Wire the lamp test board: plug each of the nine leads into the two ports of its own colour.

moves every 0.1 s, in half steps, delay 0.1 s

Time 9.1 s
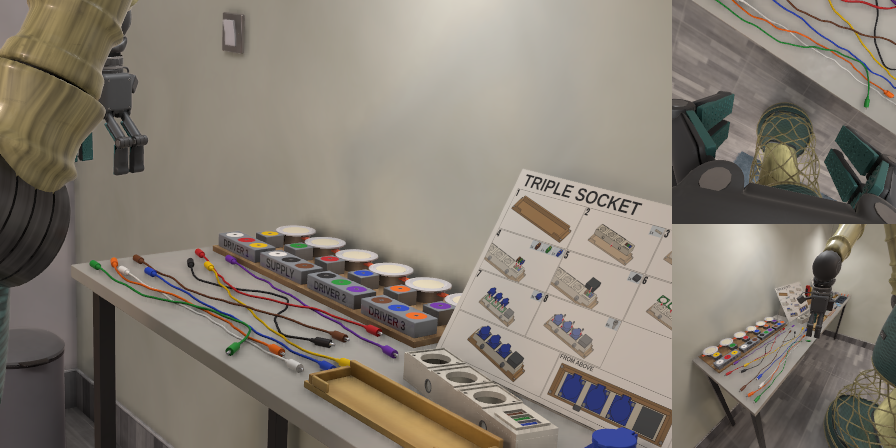C514 R412589671499600500576501435112e452462580

hold
B500500505
B500500518
R498500502 B500500535
B500500550
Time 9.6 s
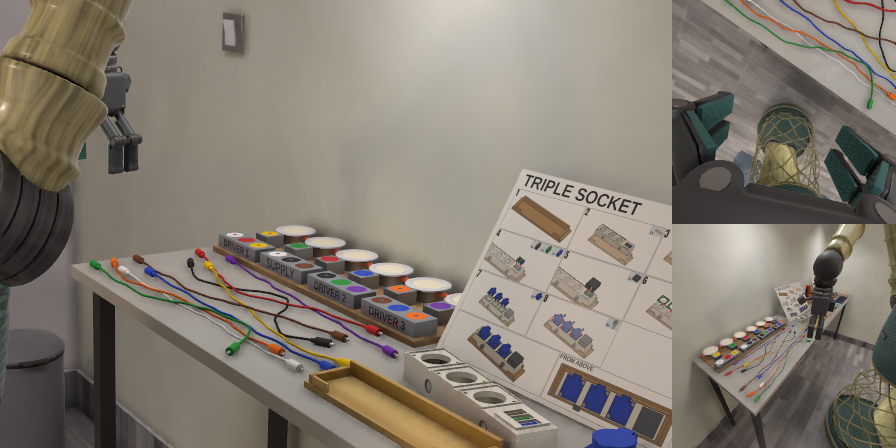C514 R408589672499600501578501438112e452462582

R496500502 B500500561
B500500566
R498500500 B500500566
B500500560
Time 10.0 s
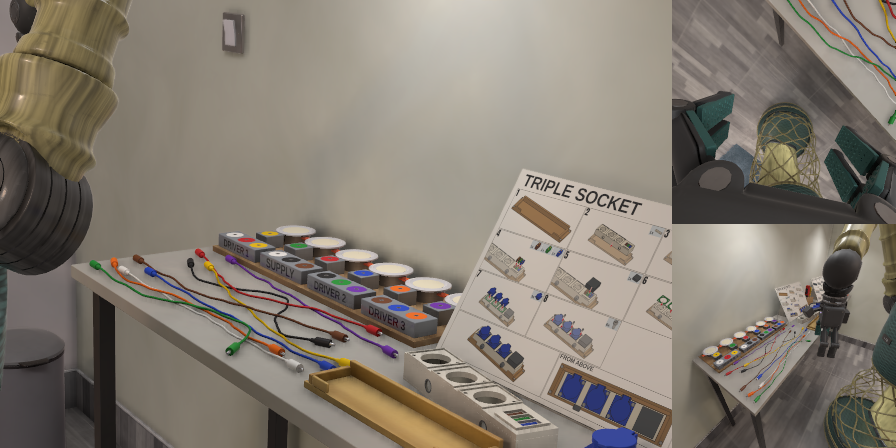C514 R383589679499600500588501453112e444462597

B500500549
B500500535
R504498498 B500500517
hold
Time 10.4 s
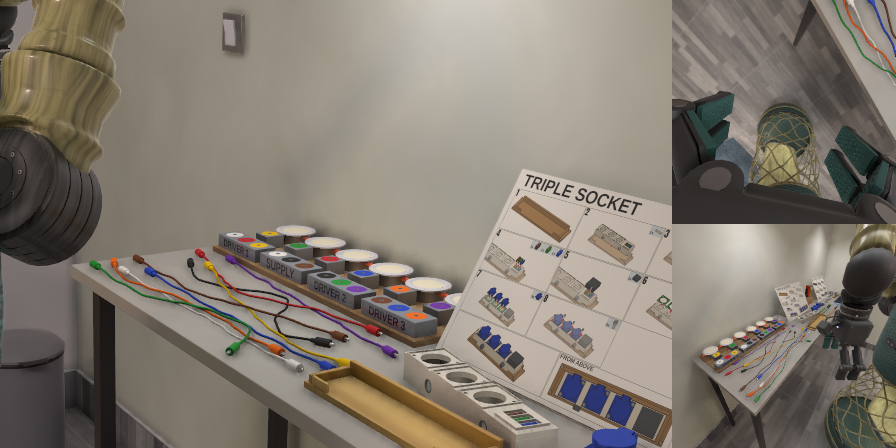C514 R365589681500600500594500465112e435462610

R504500498
hold
hold
hold
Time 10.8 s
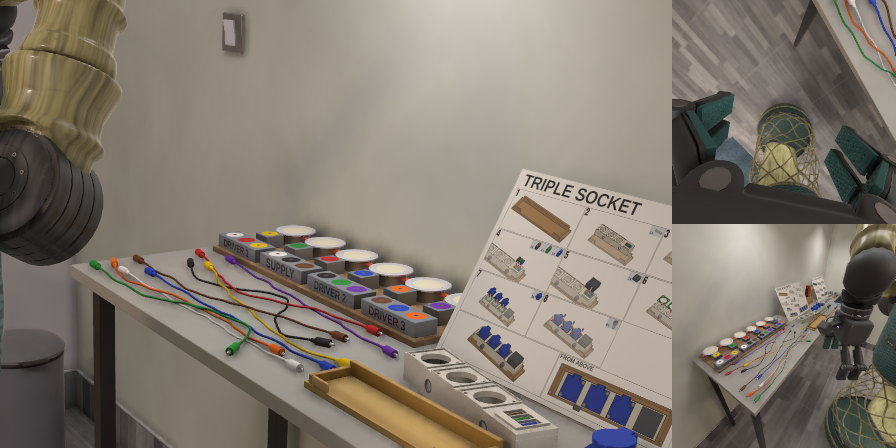C514 R366589681499600500594501465112e435462610

hold
R508500498496496496460
R516502497492492492460
R532504494489488487460
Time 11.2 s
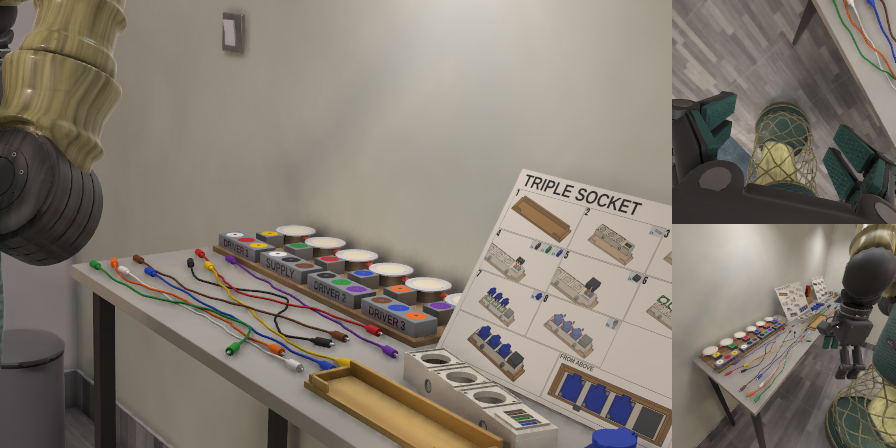C514 R367589681502600498594498467100e435462610

R549506489487486485460
R569510484485484485460e523510509
R583512481483484485473e536512508
R597514480481484485500e542512504
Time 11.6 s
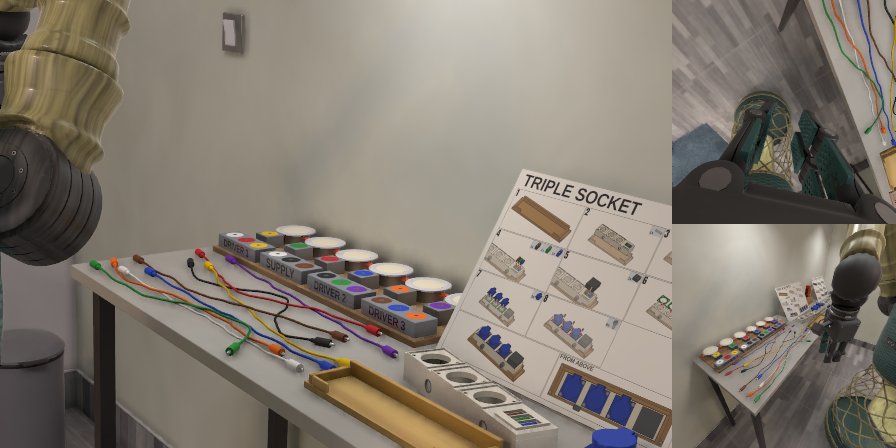C514 R379591678513599489597485479028e438464612

R606516476479482487500e546512503
R608516476479482487500e548514501
R608514476481484487500e548514499
R608514476479484489500e548514499
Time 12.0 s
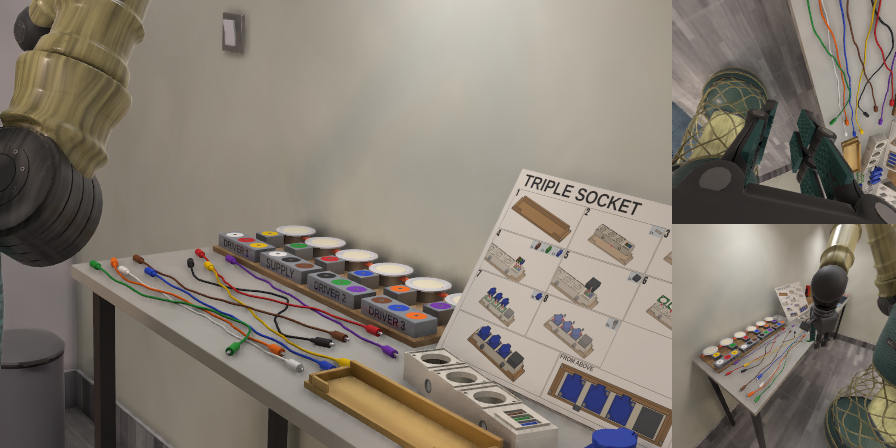C514 R402594673524594477596474494028e448467612

R608514476478482491500e546516501
R607516478478482491500e546518501
R607516478477484491500e544520501
R607516478477484491500e544520501
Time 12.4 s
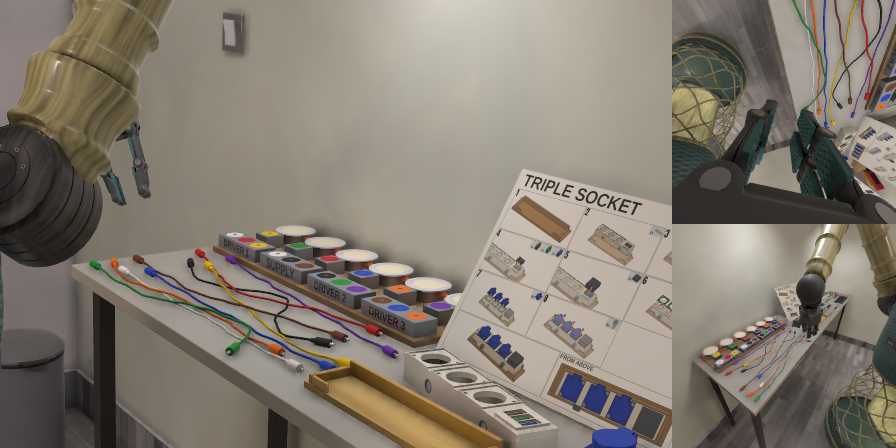C514 R425597669533588466594469511028e460470612

R609514478476484493500e544520499
R607516478476484495500e542520498
R607518478476484495500e542522500
R607518480476484495500e540524500
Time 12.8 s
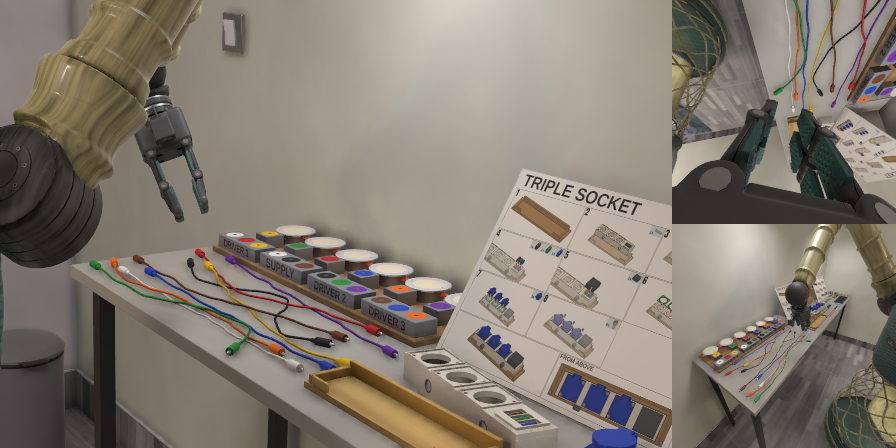C514 R449601664541580456591468527028e470475611

R607518482476484495500e538526500
R607520480474484497500e538528502
R605520480474486497500e538528504
R605524480476486497500e536528506
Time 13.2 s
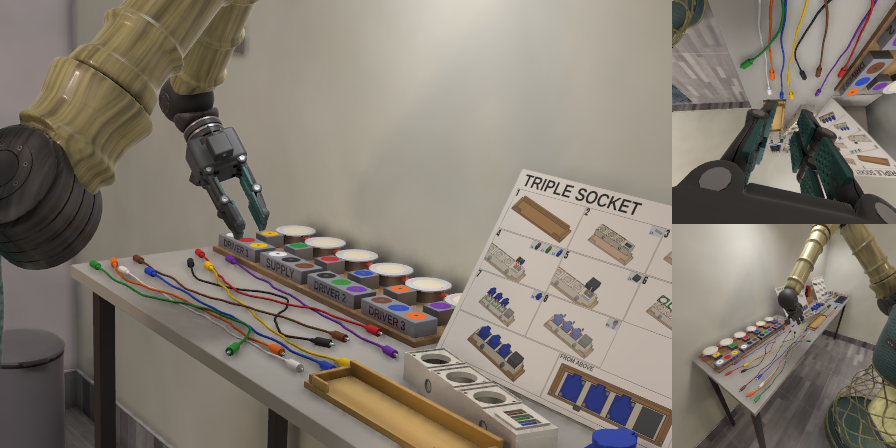C514 R472605660548570447586473543028e479481611

R605528482476486499500e534530508
R603532482474486498500e533536512
R599540484474486498500e531542520
R583552487474486498500e522546533
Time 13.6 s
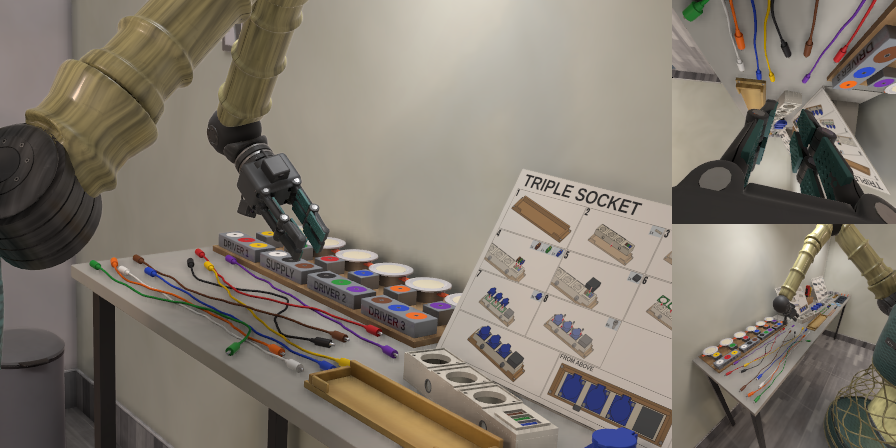C514 R495612656554559440581482555027e487488613

R563560492474486498500e513554545
R534562498474486500500e501556556
R512556505476488501500e491554560
R500540506480490501500e487542549
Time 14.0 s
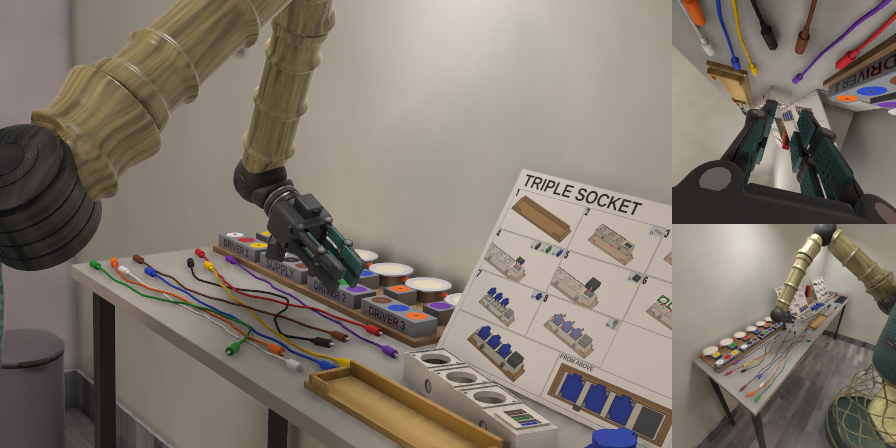C514 R506624654560547435576494565028e491499621

R500524504486492499500e490528531
R500510502492496500500
hold
R498500500
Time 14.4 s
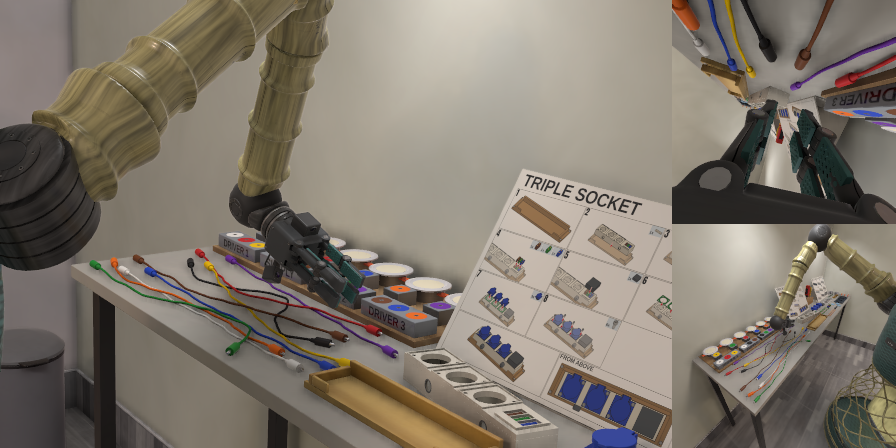C514 R506629655563540433573500569027e489505629

hold
hold
hold
R492516506500498500490
R485532509
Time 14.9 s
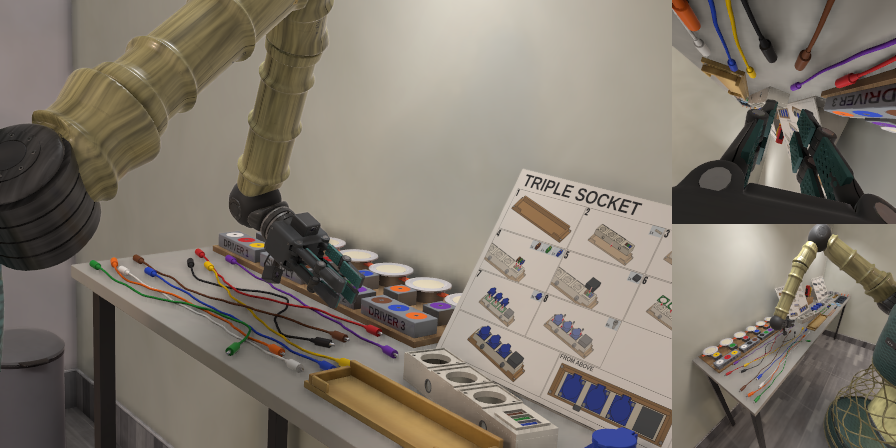C514 R506629655563541433573500569028e489505629

R487538509
R496536504e503528518
R498532500e507524512
R500526498
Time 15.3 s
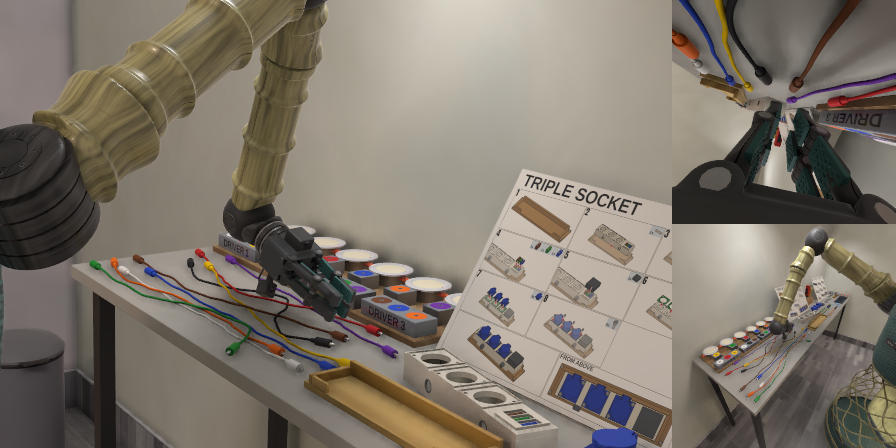C514 R504636657563540434572500569018e487511634

R498522500
R498520500
R500516500
R500510500
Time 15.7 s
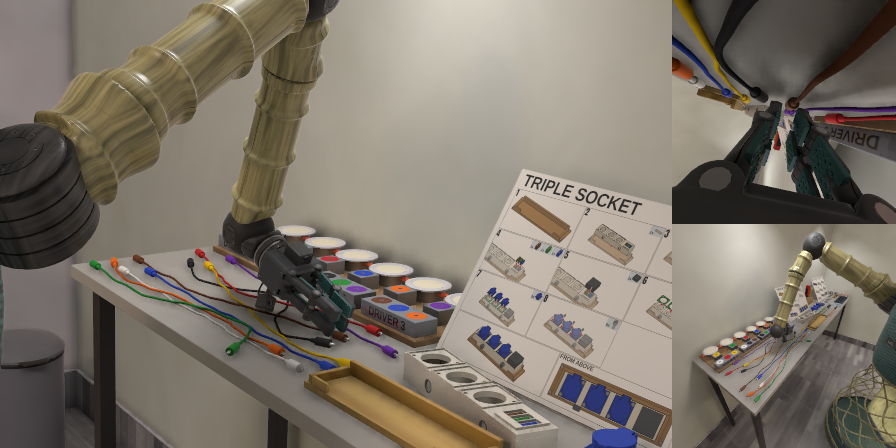C514 R504642657563540434572500569017e488515637

R500504500
hold
R500500500500500500482
hold
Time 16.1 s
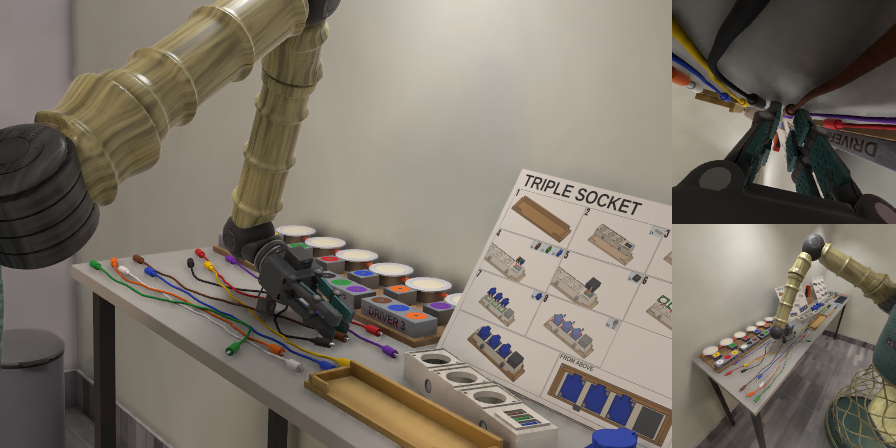C514 R504643657563540434572500569017e488516637

hold
hold
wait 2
R498496500
R498490500502502500500
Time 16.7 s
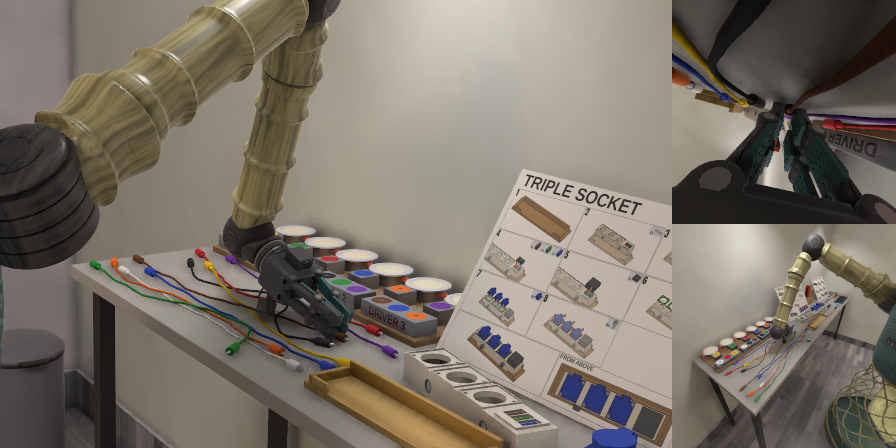C514 R504643657563540434572500569011e488516637

R500480500508506498500
R502470500514510499500e516472469
R502458502520516499500e523462455
R500452506526522498500e521456449
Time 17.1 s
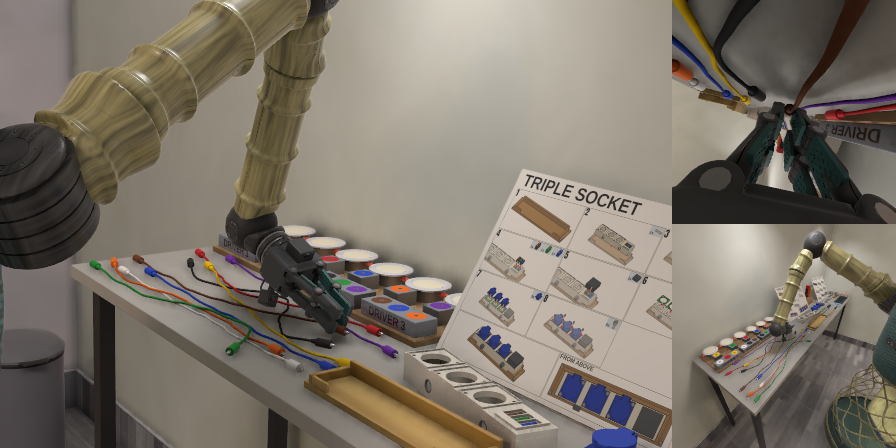C514 R504639657561544434575496566011e489512634

R497448516530524496500e517454449
R495448524530524496500e513458453
R492458534530524496500e508468464
R491468544530522498500e505478474
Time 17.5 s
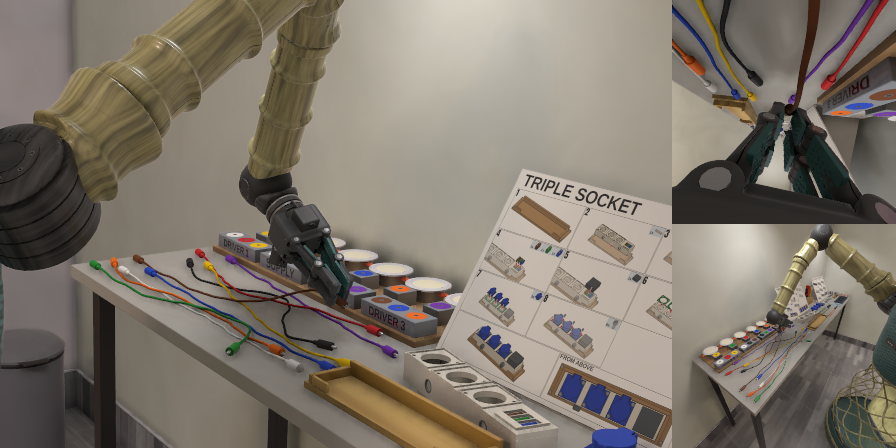C514 R504629660551557435585482550011e493503623

R491476550530522498500e505484480
R489482549530524496500e505488484
R487486549530524496500
R487490549530522498500
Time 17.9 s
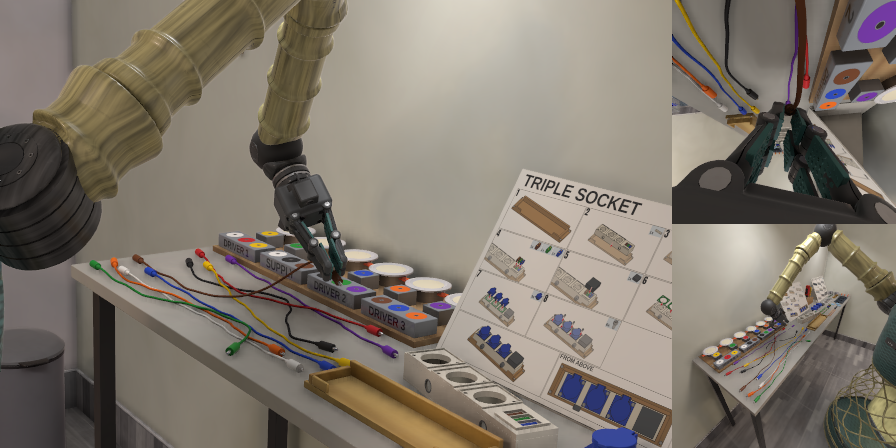C514 R502623670541570441591470529011e494499619

R487490549532522498500
R487492547532524496500
R487492547530524496500e503494490
R485494549530522498500e505496490
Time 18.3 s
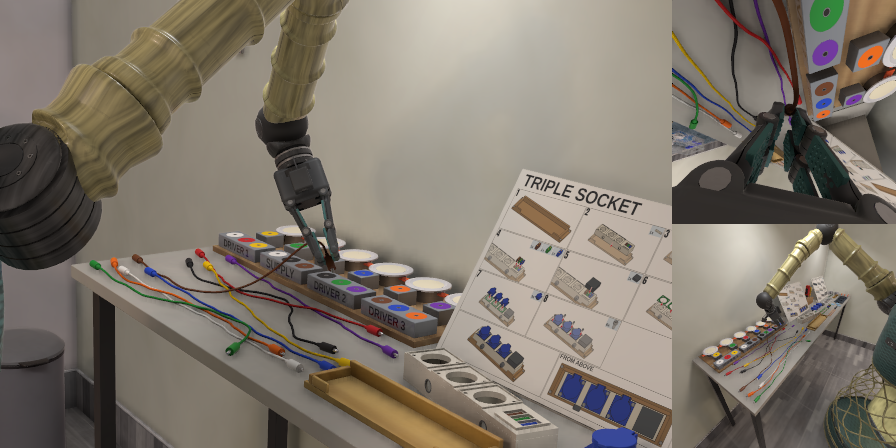C514 R499621681534581452593464505011e494497617

R485496549532522498500e503494490
R485496549532522496500e498490492
R485496549532524496500
R485496549530524498500
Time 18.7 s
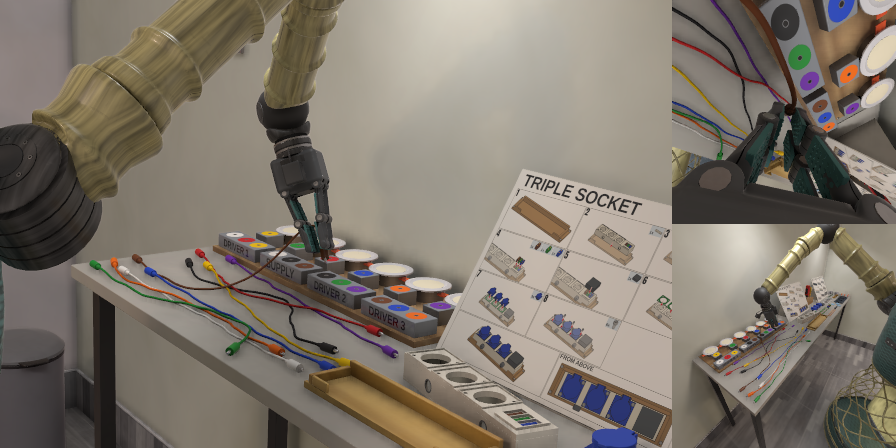C514 R496620691529590467591464481011e494496616

R485498547530522498500
R485500547532522496500
R483500549532524496500e488490501
R483500549532522496500e488492503
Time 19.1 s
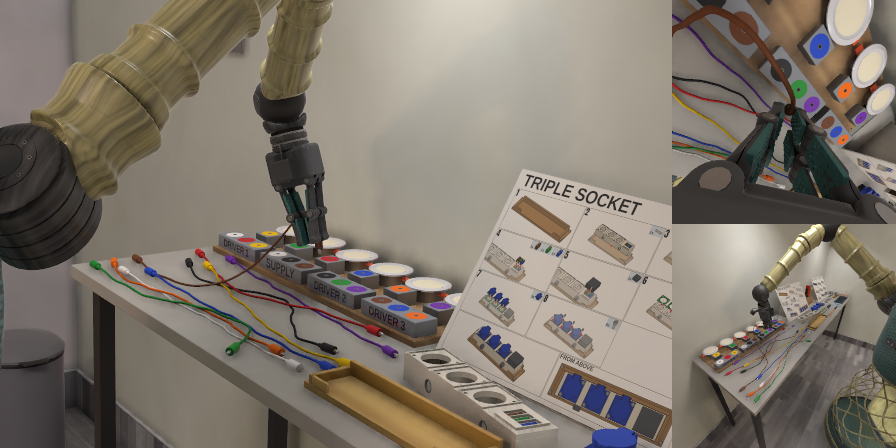C514 R493620702526595483585469457011e491493616

R483504549532522496500
R483506547530522498500
R483506549530522498500
R483510547532524496500
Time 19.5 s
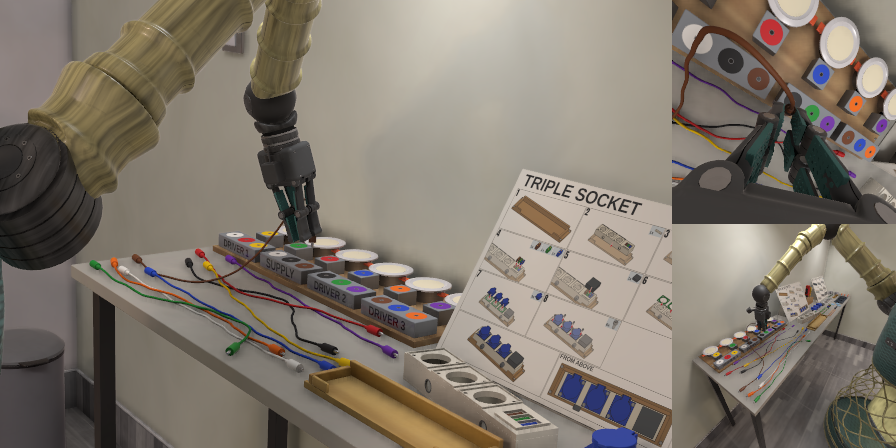C514 R489620713527596500575479437011e487492618

R484522539532524496500
R488530527530522496500e452490527
R493532514524518497500
R496530502518512499500
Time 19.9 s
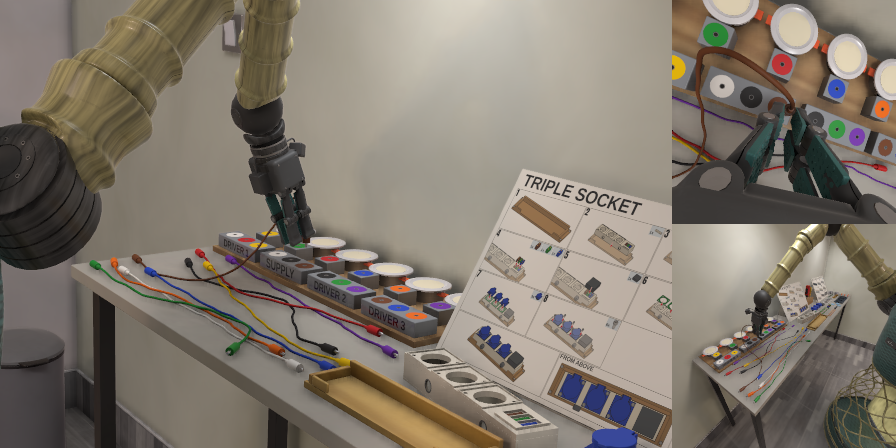C514 R486625722531593517561494421011e477489624

R498522498510506499500
R498512498
hold
R502502500
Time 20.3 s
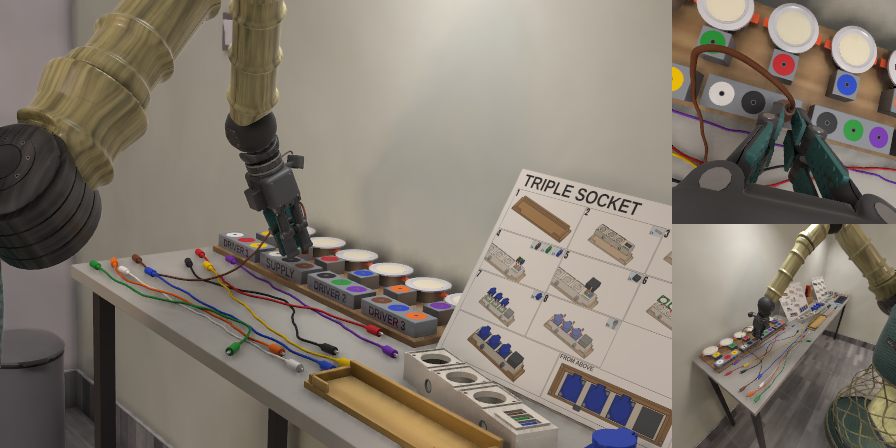C514 R485630722533591523557500418011e471488627

hold
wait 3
R498498500
hold
hold
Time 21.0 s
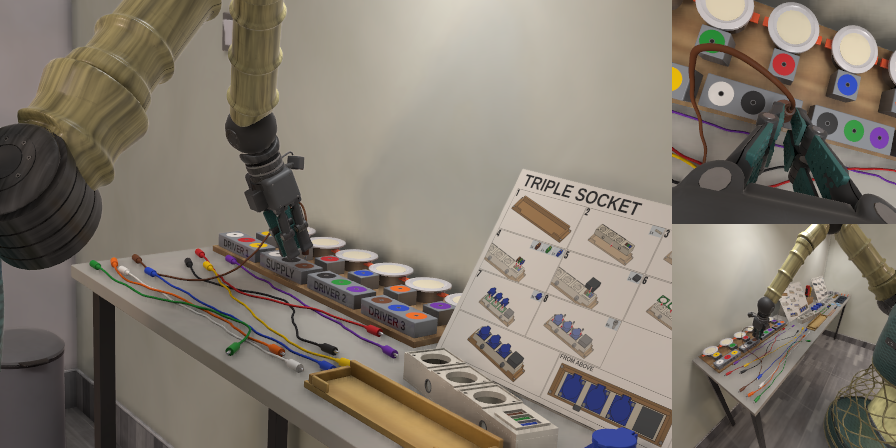C514 R486630722533592523557500418011e471489627

hold
R498504502
R498508504
R498510504
R500512500
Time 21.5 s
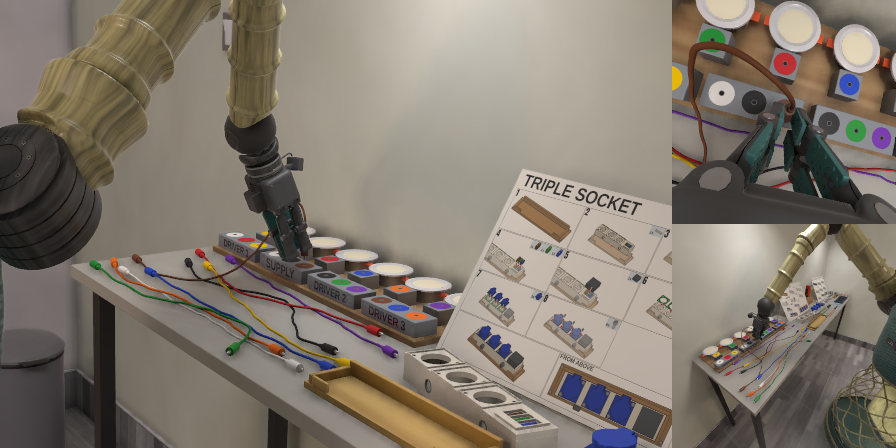C514 R485631722533592523557500418011e470489628

R500514498
R498516500
R498516500
R498518500
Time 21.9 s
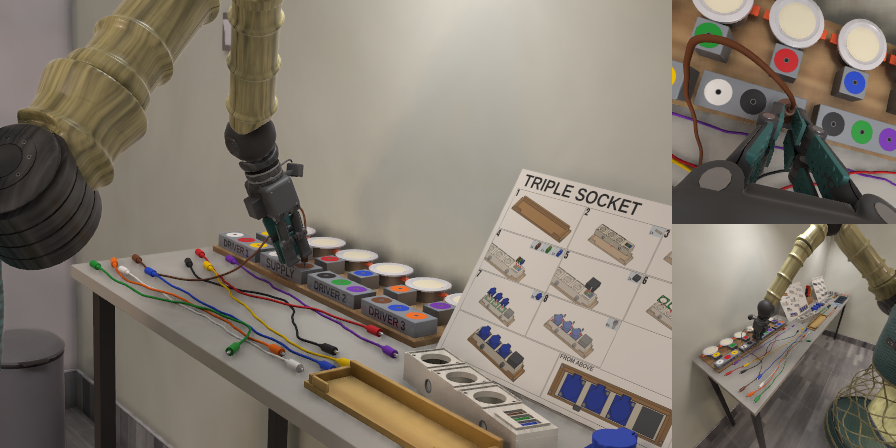C514 R485634722533591523557500418011e469490630

R500524500
R498528500e512518509
R500526500
R500520500
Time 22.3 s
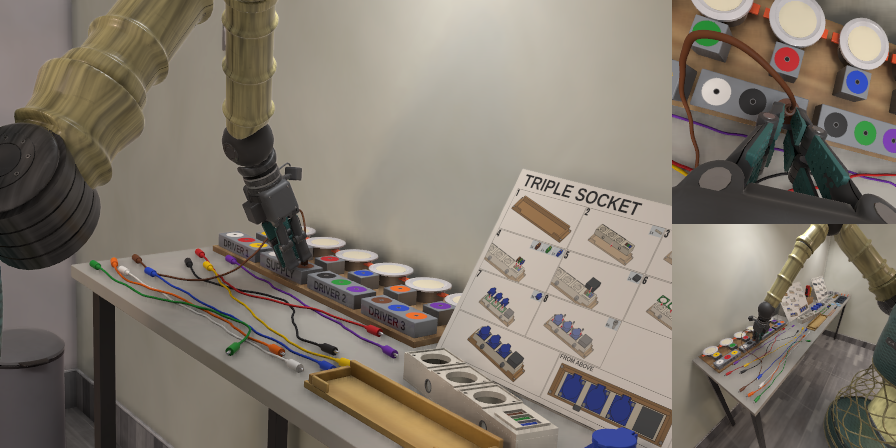C514 R485636722535591524557500418011e467491632

hold
hold
R498506500
R498498500
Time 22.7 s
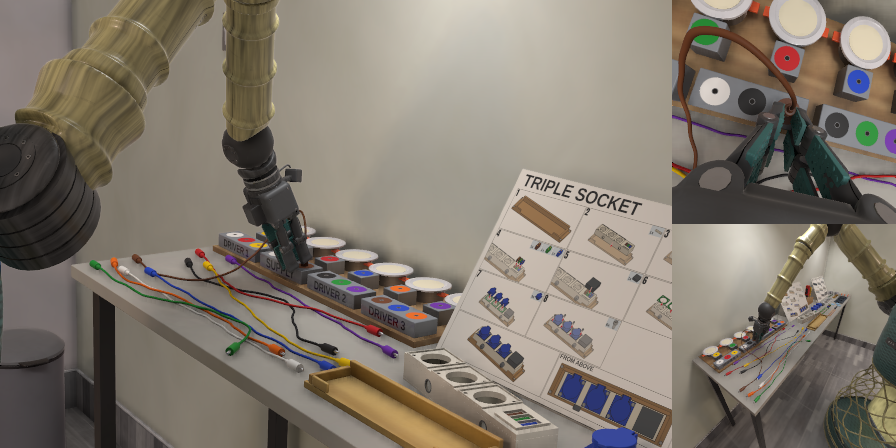C514 R485636722535591524557500418011e467491632

R498496500
hold
hold
R498496500500500500516
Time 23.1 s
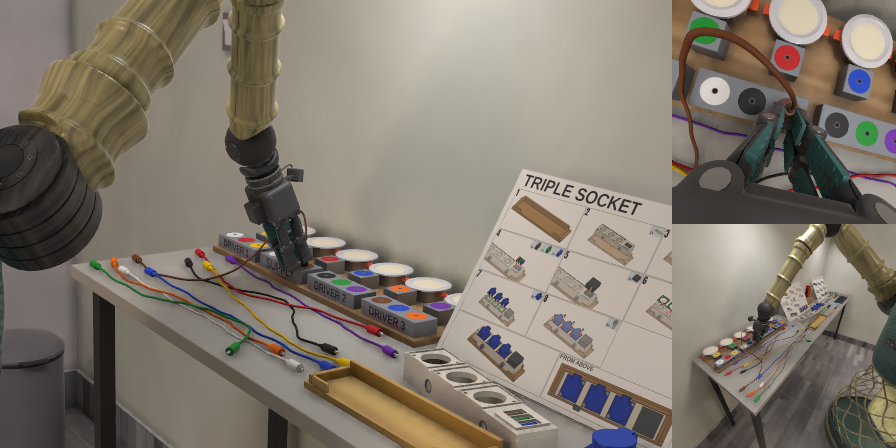C514 R486636723533592523557500418011e470492631

hold
hold
hold
R498498500
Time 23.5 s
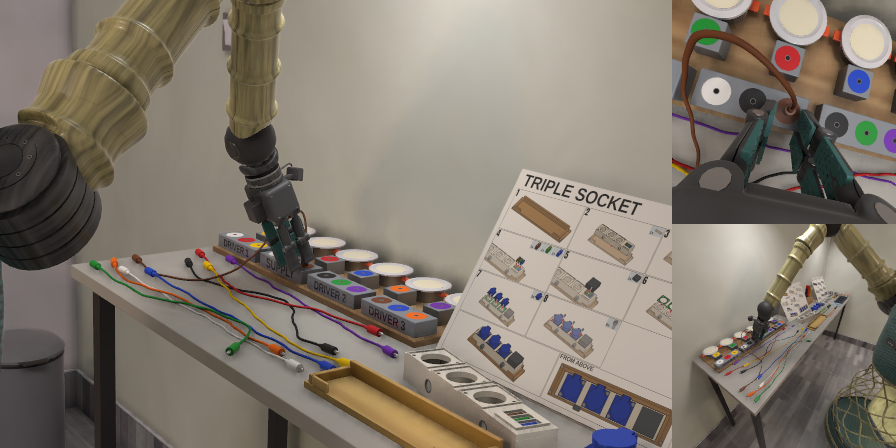C514 R485635723533592523557500418028e470491631

R498494498
R496484496
R492472496
R488460495502502502500
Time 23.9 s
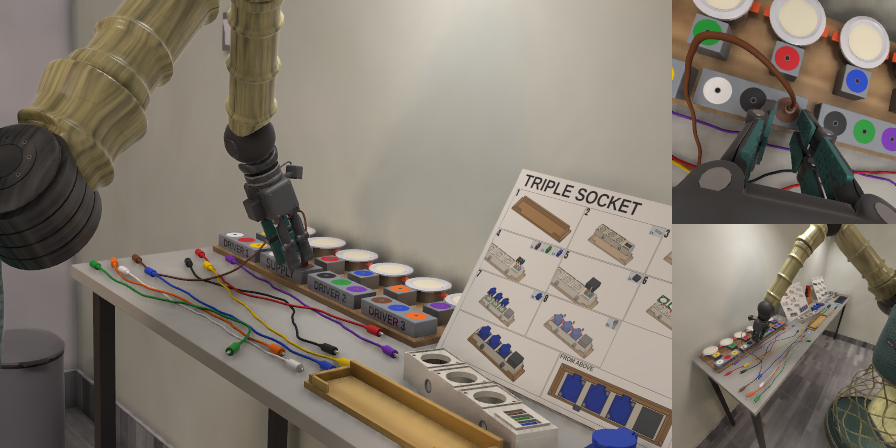C514 R485634722533592523557500418028e470490630

R484450495504506508500e526480461
R474444498503514518500
R464444504504520526500
R451452513506522528500
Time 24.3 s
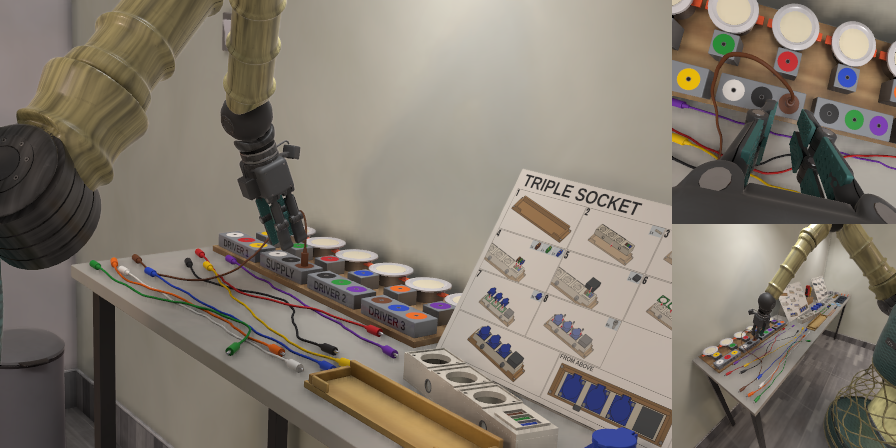C514 R481624721528593523552505415028e474486622

R439464520508522529500
R434472526508522531500e531512488
R436480526508524531500e532518494
R436486526508524531500
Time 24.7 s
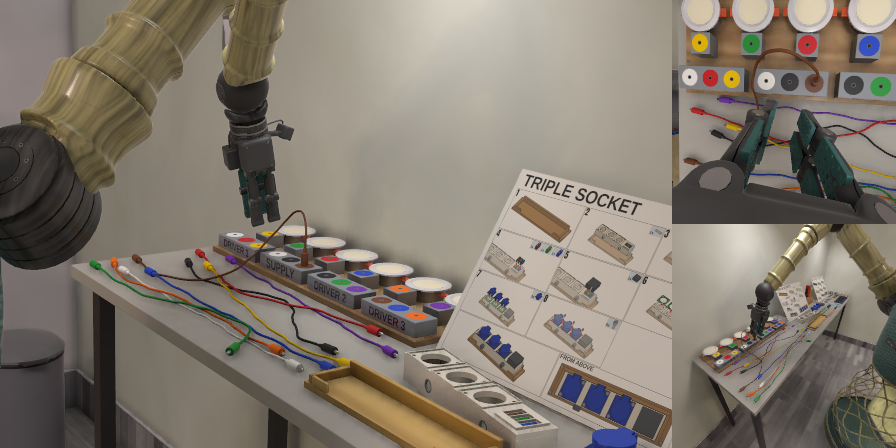C514 R469615725512596525535519408028e480486617

R434490528508522531500
R434490530508522531500
R436492530508522531500
R436494528508522531500e518522509
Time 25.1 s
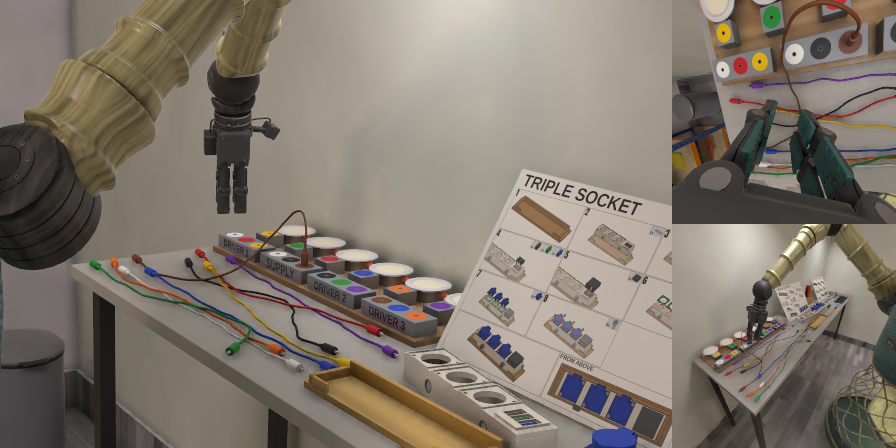C514 R455612731495595530513530405028e484489618

R436496528508524531500
R436498528508524531500
R436498528508522531500
R438502526508522531500
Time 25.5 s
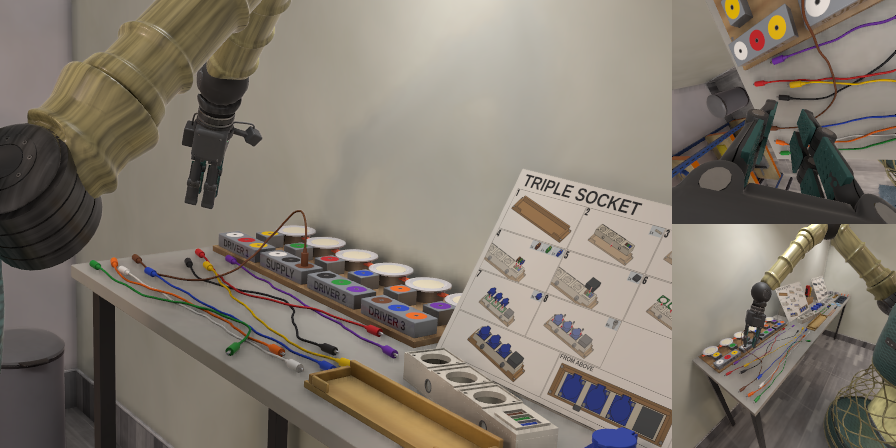C514 R442611737480591537489535407028e485492620

R440504527508522531500
R438504526508522531500e507526518
R438506526508522531500e505526520
R440512527508524531500e499524524
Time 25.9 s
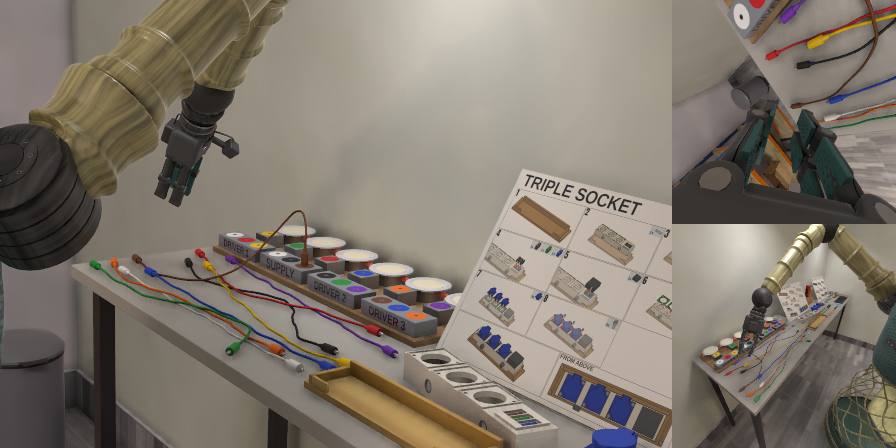C514 R428611743468583546465535413028e485496624

R440516527508524531500
R445524523508522531500
R451534521510522531500
R463548516510524531500
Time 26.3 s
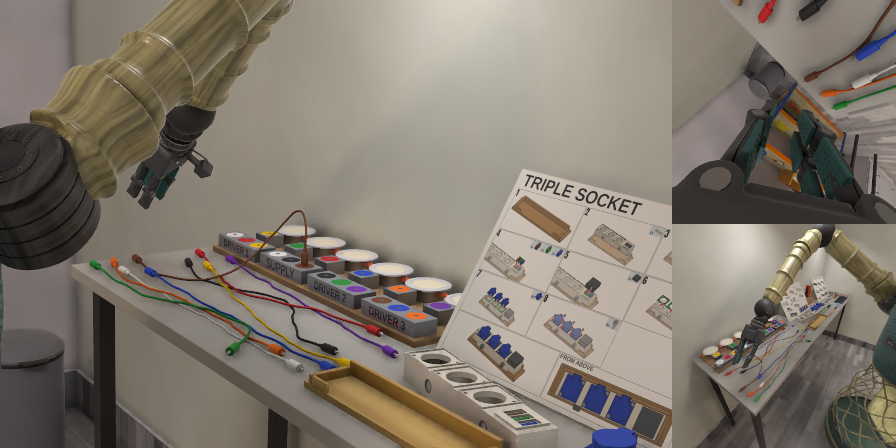C514 R416614749459571557444529423028e484502630

R475558511508524531500
R486564505508522529500
R498564502508522529500
R504556498508522531500e549588511
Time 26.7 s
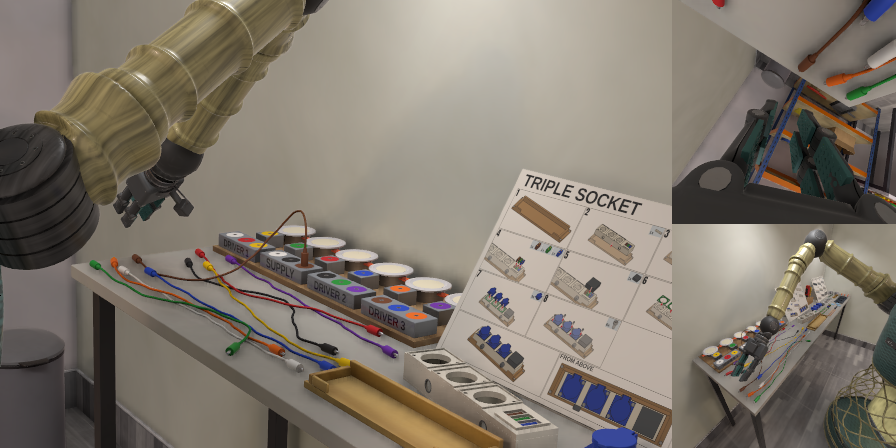C514 R410625752456558568426519436028e487514636

R506546496508524531500e552588503
R506532496508520527500e546578499
R504522496507516520500e534560498
R502512498503510512500
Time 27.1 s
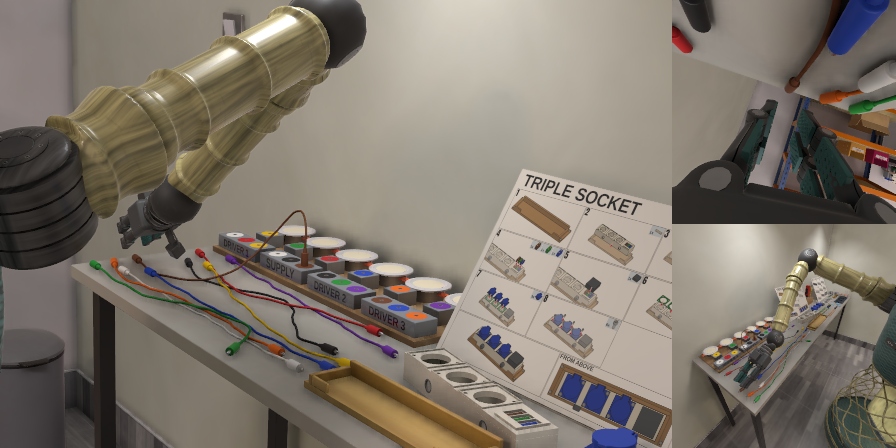C514 R411635751457545578414504450028e497532638

R498504498502504506500
hold
R500500500
hold
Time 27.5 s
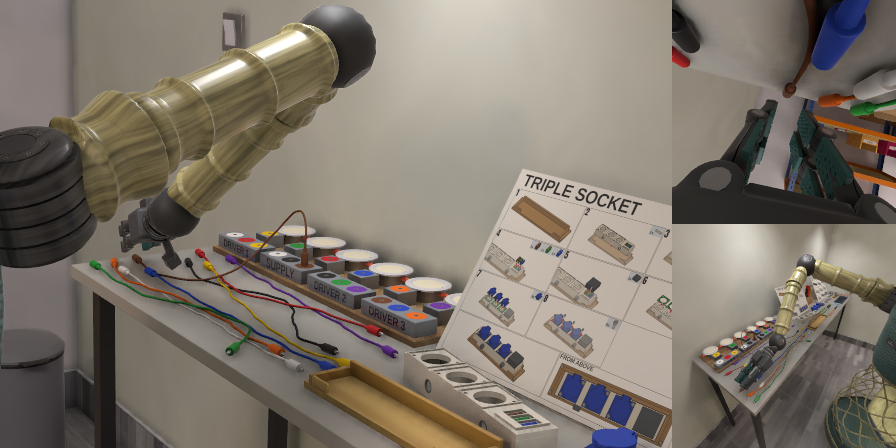C514 R411637751458541581411500454028e500537637

hold
R504508502500502500490
R508516506
R506522506
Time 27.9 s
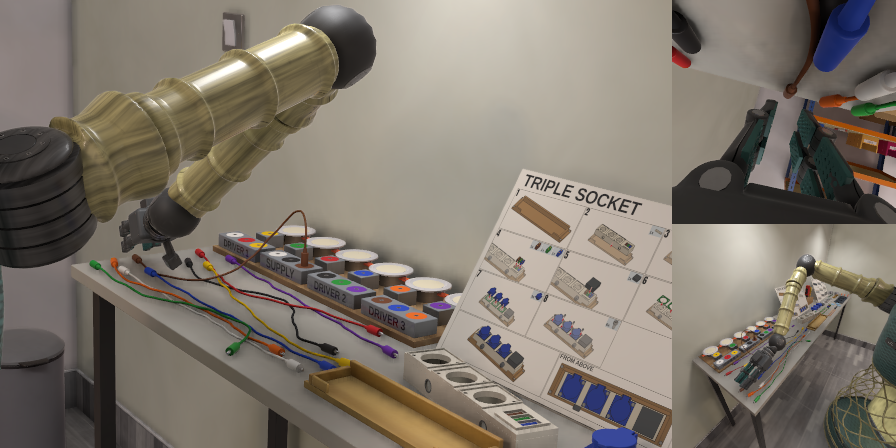C514 R412637751458541581411500454026e500537638

R502522502
R498516500
R498510500
hold
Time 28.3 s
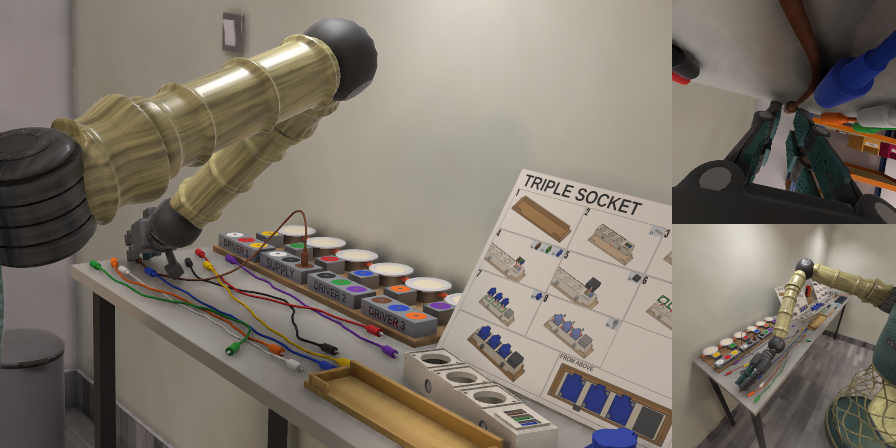C514 R413642752458541581411500455018e501541639

R500502500
R500500500500500500482
hold
hold
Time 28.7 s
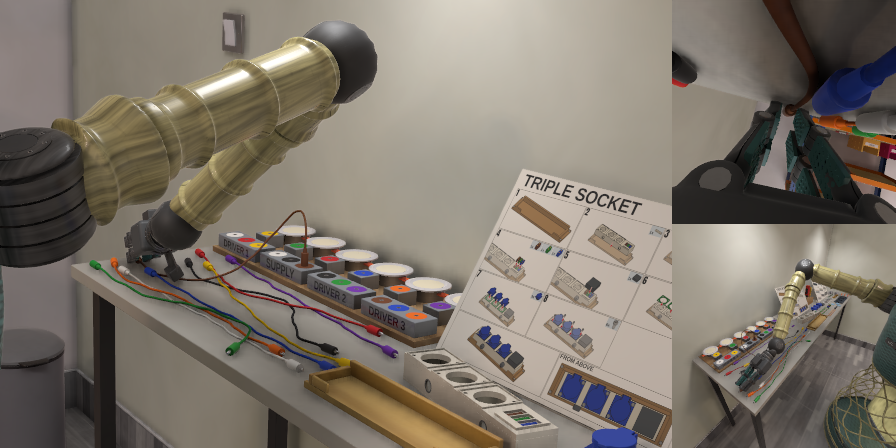C514 R413643752458540581411500455017e501542639

hold
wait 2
R500494500
R500484500500500498500
R500468500498496492500
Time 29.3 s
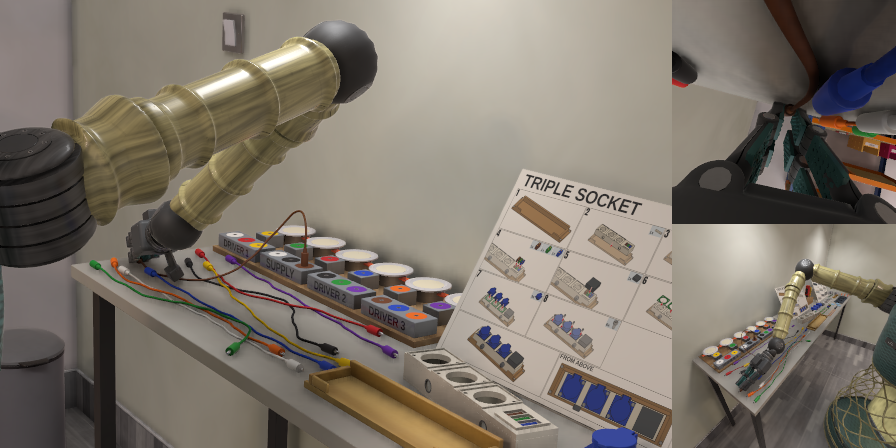C514 R413642752458541581411500455011e501542639

R502454498497490486500
R515440491493484480500e481410477
R529434482492480473500e484400465
R550444467492478469500e499412452
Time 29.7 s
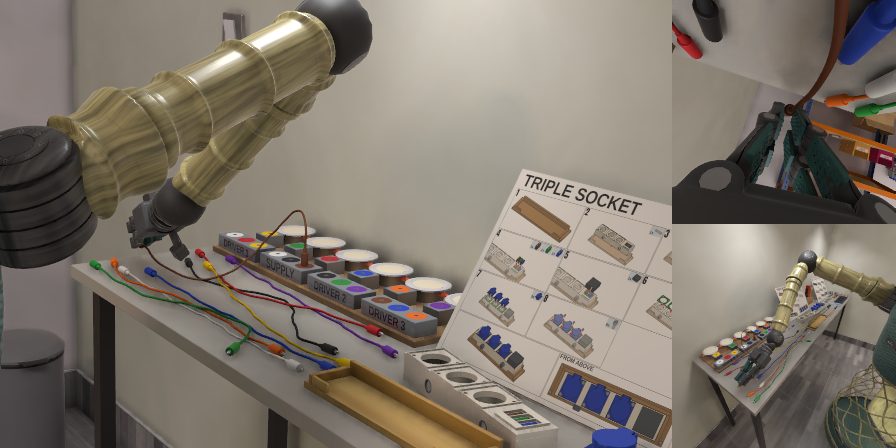C514 R414633752457546578414507449011e498529636

R565462456492476469500e517434443
R573478450492476471500e528450439
R575484448490476471500
R575488448490476469500
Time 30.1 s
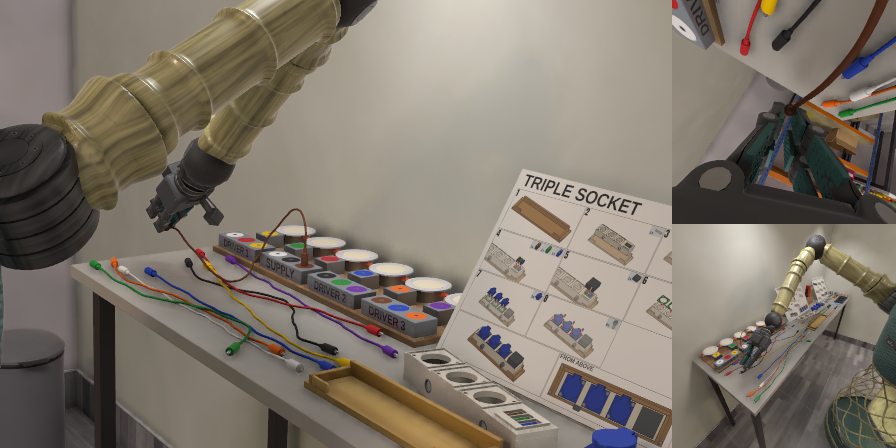C514 R427624743456559568428522434011e501514624

R573490448492476469500
R573490446492476469500
R575492446490476469500
R573494448490476469500
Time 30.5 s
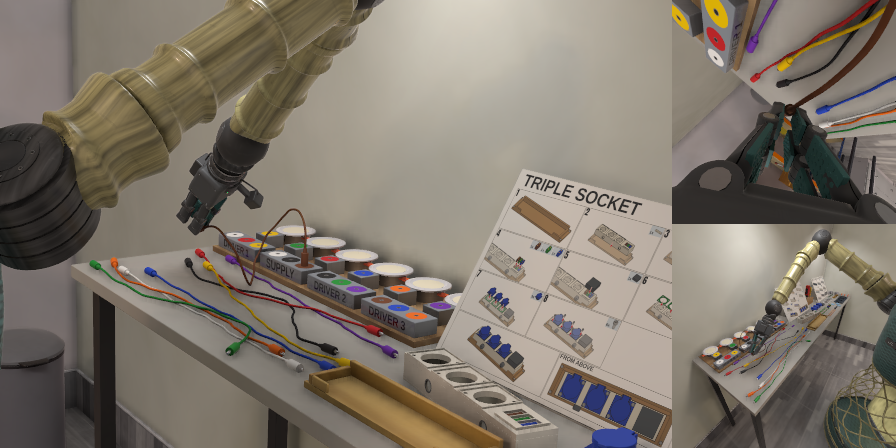C514 R443622732460572556446532422011e507507612

R573496448492478469500
R571496448492478469500e504472458
R571496448492476469500e504474460
R571496446490476467500e502474462
